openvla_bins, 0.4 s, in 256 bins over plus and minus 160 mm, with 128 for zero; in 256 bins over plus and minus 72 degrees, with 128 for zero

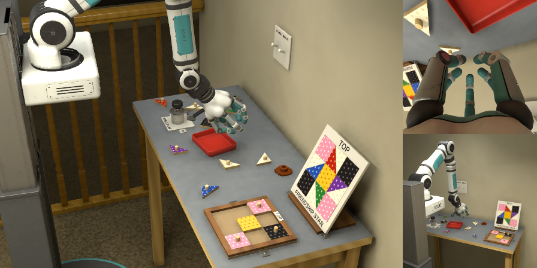R 116 -32 1850, 63 57 53, 61 -78 12, 35, tips 0 -25 147, 24 -8 146, 15 21 147, -15 21 146, -24 -8 146. Base. Camera 1060, 0 -85 -53

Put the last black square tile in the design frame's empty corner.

102 96 181 117 99 140 56 128 128 128 128 128 128 128 128 128 128 128 128 128 128 128 128 128 128
